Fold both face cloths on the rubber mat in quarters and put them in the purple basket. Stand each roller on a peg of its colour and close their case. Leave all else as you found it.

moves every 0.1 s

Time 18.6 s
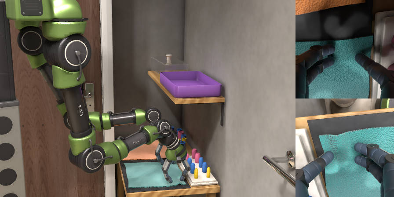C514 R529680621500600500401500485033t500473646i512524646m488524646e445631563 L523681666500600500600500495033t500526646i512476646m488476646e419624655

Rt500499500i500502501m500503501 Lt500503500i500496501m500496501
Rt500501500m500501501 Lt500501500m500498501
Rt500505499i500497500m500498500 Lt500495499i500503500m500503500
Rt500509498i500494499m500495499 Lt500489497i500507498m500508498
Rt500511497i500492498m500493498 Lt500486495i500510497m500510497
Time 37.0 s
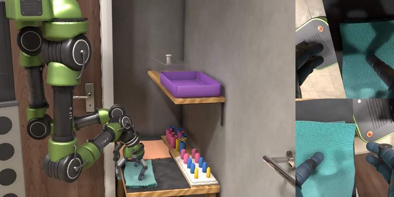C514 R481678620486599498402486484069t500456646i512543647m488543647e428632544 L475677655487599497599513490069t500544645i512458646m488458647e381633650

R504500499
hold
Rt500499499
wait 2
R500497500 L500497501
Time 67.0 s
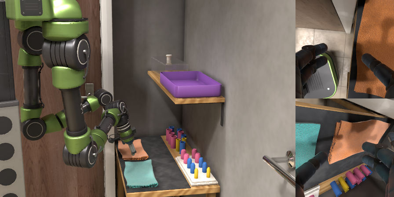C514 R479665672510576564458445572056t500463645i512536646m488536646e439631569 L457663703488595528598508516055t500537645i512464647m488464646e373632647

R516501491507527509500 L496499485496504499500
R517501489507527509500 L495500485496504499500
R517501488507528509500 L494501484496505499500
R518502487506528509500 L494501483496505499500
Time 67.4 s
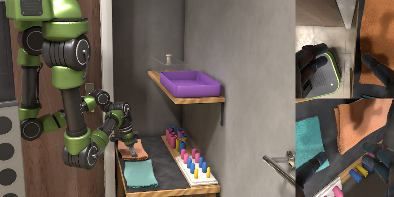C514 R485666669523572565489436576056t500463645i512536646m488536646e439631567 L456663698490596524599508510055t500537645i512464647m488464646e370632645

R518502485506528508500 L493502483496506499500
R518502484505528508500 L493503482496506499500
R517502483505528507500 L492504482496506499500
R517502483505528507500 L491504481496506499500
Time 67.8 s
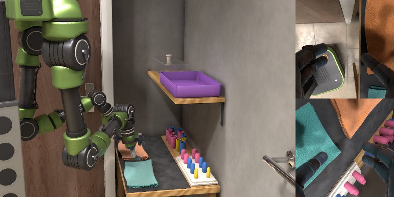C514 R492666663537571560520431570056t500463645i512536646m488536646e439632566 L453664692493598520600507503055t500537645i512464647m488464646e365631643

R516502482505528507500 L491505480495507499500
R516501481504527506500 L490505480495508499500
R515500481504527505500 L491506480496508499500
R515500481504526505500 L490506480496507499500
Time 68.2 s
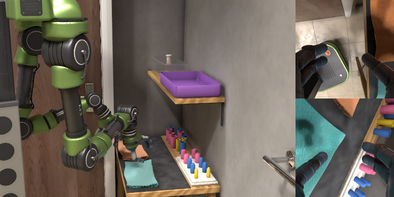C514 R498667657550571549546430555056t500463645i512536646m488536646e439632564 L450666686495599516600506494055t500537645i512464647m488464646e360630640

R514500481504526504500 L491507479496507499500
R513499480504526504500 L491507479496507499500
R512499480504526504500 L491507479496508499500
R511498480505526504500m500501500 L491507479496508500500
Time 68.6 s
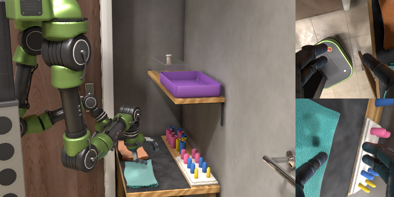C514 R502667650559572535564431534056t500463645i512536646m488536646e439632563 L447669679497599512599504485055t500537645i512464647m488464646e355628638

R510498480505526504500 L492507480497507500500
R510498480505526504500 L492507480497507500500
R508498481505526504500 L493507480497507499500
R507498481505526503500 L493508481498506499500
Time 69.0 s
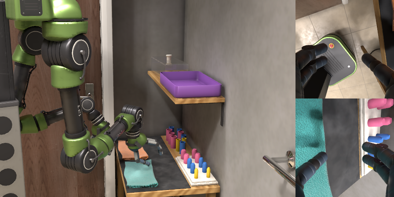C514 R506667643565574520574433509056t500463645i512536646m488536646e439632562 L445672672498600508597504476055t500537645i512464647m488464646e350627637

R506498481506526503500 L494508481498506500500
R505498481506526503500 L495508482498506500500
R504497481507527504500 L496508481498506500500
R504497482507527504500 L496508482498505500500
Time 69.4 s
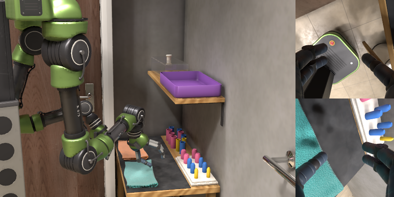C514 R508666636565576505575437480056t500463645i512536646m488537646e438632560 L443674666499600506595503469055t500537645i512464647m488464646e346625638

R503497483507527504500 L495509481498505500500
R501497484508526505500 L495509482498505500500
R500497486508526505500 L495510482498506500500
R500496486509526505500 L496510482498505500500
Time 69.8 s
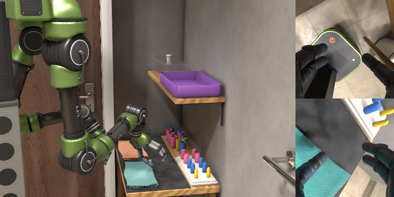C514 R509665631560579492567444452056t500463645i512536646m488537646e438632559 L442678659499600504593502463055t500537645i512464647m488464646e343624640

R498496488509527505500 L496511482499505500500
R498497489509527505500 L496511482499505500500
R497497490509527506500 L496512482499505499500
R496496492510526506500 L496511482498505499500
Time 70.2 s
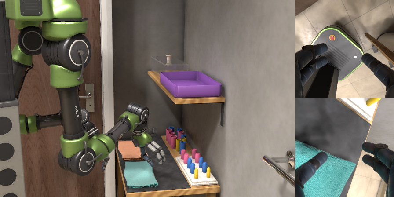C514 R508665627551584482551454427056t500463645i512536646m488537646e437632558 L440682653499600503591502458055t500537645i512464647m488464646e340623642

R496495493511526506500 L497512482498505499500
R496495495511526506500 L497512482498505500500
R496495497512526506500 L497513483499505500500
R495494499513526507500t500499500i500501500 L497513483499505500500
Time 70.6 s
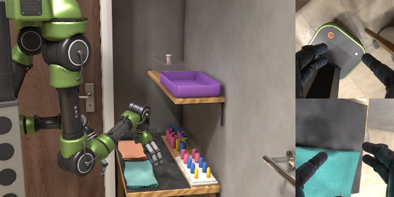C514 R507663625538590480528468409056t500463645i512536646m488537646e437632557 L440686647500600501588501452055t500537645i512464647m488464646e339623646

R495493500513526507500 L497514483499505500500
R495492502514525508500 L497513482499504500500
R495492504514525508500 L498513483499504500500
R496492505514524508500 L498513483500504500500
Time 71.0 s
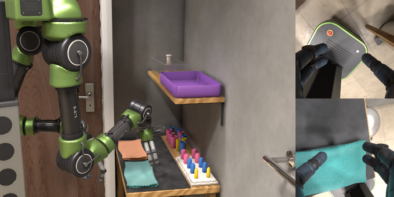C514 R505661626524596486501485401057t500462645i512537646m488537646e436632556 L439691642500600500585500448055t500537645i512464647m488464646e339623650

R497492505513521507500 L499512485500504499500
R497492505511517506500 L499510488
R498494504508512504500 L499507491499502499500
R499496503505508502500 L499505494
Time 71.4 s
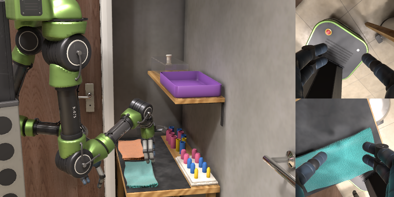C514 R504659628514599495479498402057t500462645i512537646m488537646e435633555 L438695637500600500583500445055t500537645i512464647m488464646e339623653

R499497501503504501500 L500502496500501500500
hold
hold
L499500500
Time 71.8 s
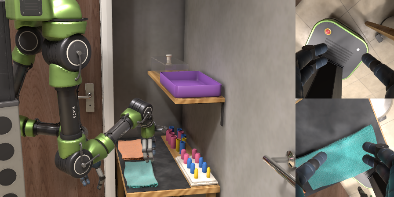C514 R503658628513599497476500403057t500462645i512537646m488537646e435633555 L439695637500600500583500444055t500537645i512464647m488464646e340623654

hold
hold
B501502504
R500500500 B502506516
B504513532
